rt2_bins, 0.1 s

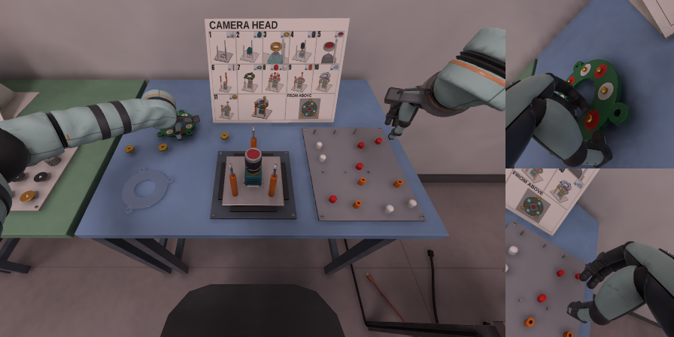R 448 -287 203, -1 -1 -100, 94 -35 0, 27, tips 13 19 105, 20 59 105, 6 59 105. L 633 242 -2, -1 0 -100, -95 -32 1, 16, tips 14 -19 91, 15 -58 92, 5 -37 55. Base. Head 0 48. Camera 132 0 508, 57 0 -82, 0 -100 0

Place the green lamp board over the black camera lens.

0 128 128 128 128 128 128 169 128 128 128 128 128 128 128 128 128 124 123 141 128 128 128 252 128 128 128 128 128 128 128 128 128 128 128 128 128 128
